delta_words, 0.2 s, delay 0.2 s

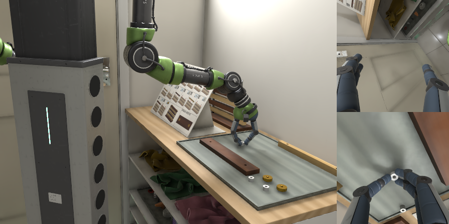R 295 444 1150, 0 100 0, -99 0 11, 7, tips 0 -12 145, 12 13 147, -12 11 147. L -411 409 1339, 34 64 69, -28 77 -58, 126, tips 0 75 145, 12 -74 147, -12 -74 147. Base. Camera 475, 0 28 96, 100 -2 0

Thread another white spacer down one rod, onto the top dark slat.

R right 1 up 77 away 44 cw 6 close 7t500506497i500493498m500495498 L right 0t500500500i500500500m500500500 B500500500
